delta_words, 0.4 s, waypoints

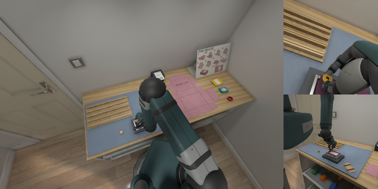R -43 885 311, -33 94 -5, -13 1 99, 0, tips 12 37 123, 17 59 125, 6 45 62. Base. Head 26 57. Camera 955, 0 84 54, 100 0 0

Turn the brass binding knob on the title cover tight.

R right 1 down 1 tipaway 0 open 9t501492501i499508500m500500503 E499500
